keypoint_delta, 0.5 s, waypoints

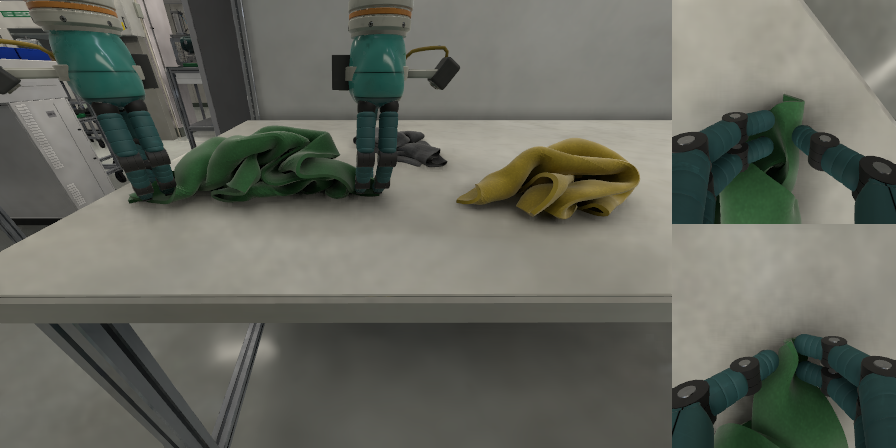R 42 116 298, 0 100 0, 1 0 -100, 12, tips 0 -13 142, 12 16 145, -12 16 145. L -229 115 280, 0 100 1, -69 0 72, 13, tips 0 15 143, 12 -15 145, -12 -15 145. Base. Head 0 32. Camera 933, 0 53 85, 100 0 0

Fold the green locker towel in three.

R500504501500500488500500511t500511497i500489498m500488498 L500503501508501491490501509t500490498i500508499m500508499 B500500500 E499500
